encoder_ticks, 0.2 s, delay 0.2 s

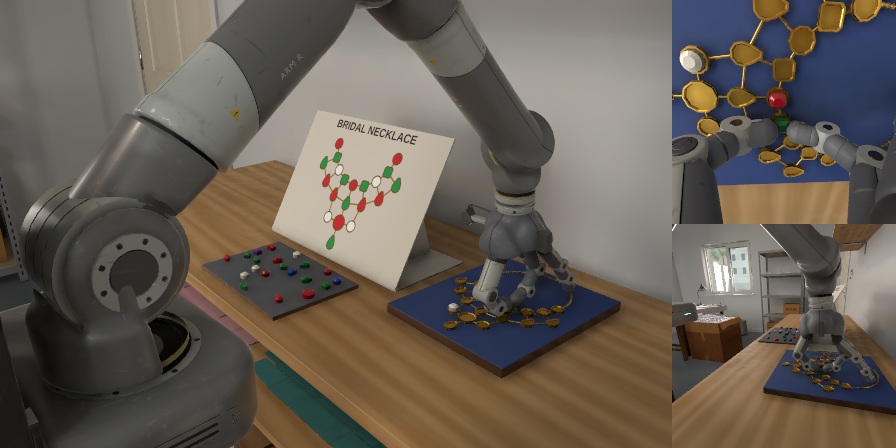R joints 0 45 -3 91 -8 47 -13, 685 -26 829, 7 0 -100, 99 -8 7, 8, tips 0 -18 158, 30 113 167, 0 13 160, -30 114 165. Torso joints 725. Camera -102 -517 1324, 60 71 -36, 76 -65 -3
2048,2559,2009,3078,1953,2583,1899,8,0,-18,158,30,113,167,0,13,160,-30,114,165,725

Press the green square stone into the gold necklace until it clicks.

2048,2563,2008,3050,1945,2611,1892,16,0,-21,158,30,121,160,0,18,160,-30,121,160,725
